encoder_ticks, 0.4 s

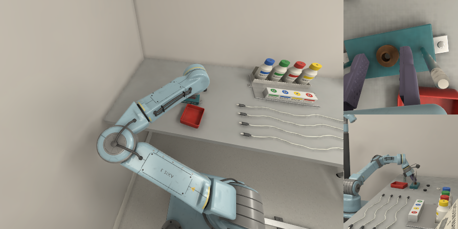R joints -84 74 -112 121 61 89 110, 498 192 53, 55 0 -84, 0 -100 0, 40. Torso joints 369. Camera 13 200 489, 60 12 -79, 20 -98 0
1089,2887,779,3429,2743,3055,3302,40,369

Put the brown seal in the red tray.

1090,2899,791,3441,2764,3051,3295,40,369
